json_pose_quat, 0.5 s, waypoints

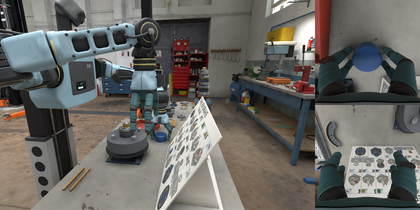R 483 -307 1102, 0 0 -100, 0 100 0, 112, tips 19 -66 131, 19 66 131, -19 66 131, -19 -66 131. L 472 93 860, 0 0 -100, 100 -3 0, 67, tips 18 41 131, 19 -42 131, -19 -42 131, -19 41 131. Base. Camera 584 -749 1258, -15 96 -25, 99 15 -1
{"right": {"position": [0.483, -0.307, 1.102], "rotation": [0.001, 0.000, -1.000, 0.000], "gripper": 0.112, "thumb": [0.019, -0.066, 0.131], "index": [0.019, 0.066, 0.131], "middle": [-0.019, 0.066, 0.131], "ring": [-0.019, -0.066, 0.131]}, "left": {"position": [0.472, 0.093, 0.860], "rotation": [0.000, 0.718, 0.696, 0.001], "gripper": 0.067, "thumb": [0.018, 0.041, 0.131], "index": [0.019, -0.042, 0.131], "middle": [-0.019, -0.042, 0.131], "ring": [-0.019, 0.041, 0.131]}, "base": [0.000, 0.000, 0.000]}

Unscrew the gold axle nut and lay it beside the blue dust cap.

{"right": {"rotation": [0.000, 0.000, -1.000, 0.001]}, "left": {"position": [0.453, 0.069, 0.944], "rotation": [0.000, 0.760, 0.650, 0.001], "gripper": 0.048, "thumb": [0.018, 0.029, 0.131], "index": [0.019, -0.030, 0.131], "middle": [-0.019, -0.030, 0.131], "ring": [-0.019, 0.029, 0.131]}}
